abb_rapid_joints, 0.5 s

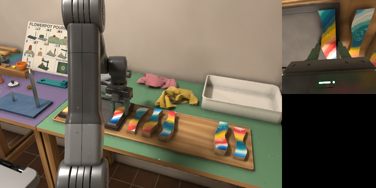R joints -24 38 90 0 52 21, 525 136 38, 1 0 -100, 6 -100 0, 53. Torso joints 420. Base. Camera -263 -277 655, 80 32 -51, 38 -92 2
MoveAbsJ [-24.0,37.7,90.1,-0.2,51.9,20.8], vmax, fine, tool0;
g_MoveTo 53.5;
Set_torso [420.1];
Set_base [0.0,0.0,0.0];

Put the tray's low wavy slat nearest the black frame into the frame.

MoveAbsJ [-22.9,34.6,89.1,-0.2,56.0,20.1], vmax, fine, tool0;
g_MoveTo 42.5;
Set_base [0.0,-0.2,0.0];
